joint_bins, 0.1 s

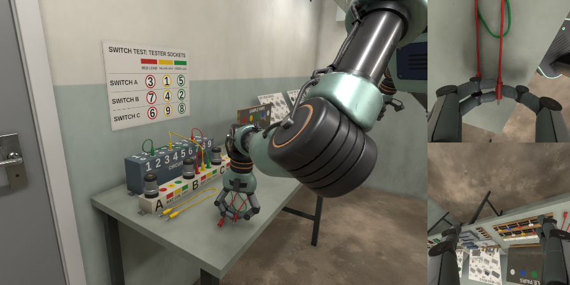R joints -3 11 138 1 -110 -92, 428 -293 223, 42 -15 -89, -6 98 -19, 126, tips 0 -75 146, 12 74 147, -12 74 147. L joints -28 43 116 34 -80 65, 300 394 29, 5 5 -100, -68 -73 -7, 6, tips 0 12 129, 12 -11 130, -12 -11 130. Torso joints 822. Base. Camera -226 696 420, 88 -39 -28, -40 -91 1

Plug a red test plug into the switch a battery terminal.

128 128 128 128 128 128 255 128 128 128 128 128 128 128 128 128 128 128 129 128 127 129 0 128 128 128 128 129 128 128 128 128 128 128 128 128
